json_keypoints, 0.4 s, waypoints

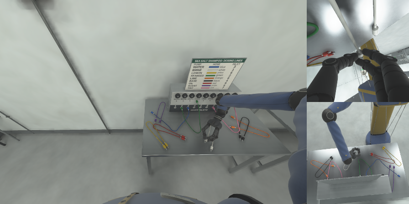R 558 -459 935, -59 53 -61, -78 -56 27, 0, tips 0 -10 175, 15 21 178, -15 2 175. Base. Camera 141 -10 1748, 73 -1 -68, -1 -100 -1
{"arm": {"points": [628.3, -522.3, 1008.0, 565.6, -453.1, 931.9, 549.9, -464.3, 937.3], "thumb": [0.0, -10.0, 175.0], "index": [15.2, 20.7, 178.2], "middle": [-15.2, 2.2, 175.1]}, "base": [0.0, 0.0, 0.000]}

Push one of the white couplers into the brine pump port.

{"arm": {"points": [639.9, -515.5, 1050.0, 602.4, -430.5, 973.4, 583.9, -436.2, 978.7], "thumb": [0.0, 5.0, 168.0], "index": [15.2, 3.7, 172.3], "middle": [-15.2, -4.9, 171.3]}, "base": [0.1, 0.0, 0.000]}
